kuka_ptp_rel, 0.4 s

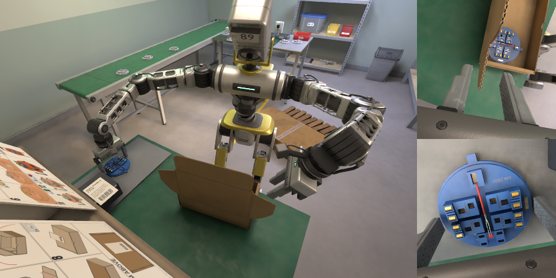R joints 83 67 -93 68 90 -79 -76, 465 -507 41, 0 -1 -100, 98 -22 0, 110. L joints 104 34 -88 59 121 -93 -60, 551 173 277, -3 -47 -88, -100 1 2, 35. Torso joints 407. Base. Camera 906 131 730, -70 -27 -66, -34 94 -3

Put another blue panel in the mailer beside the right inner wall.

R: PTP_REL {A1 -0.47, A2 -0.28, A3 -0.04, A4 -0.42, A5 0.08, A6 0.46, A7 -0.15}
R: GRIP(77.0)
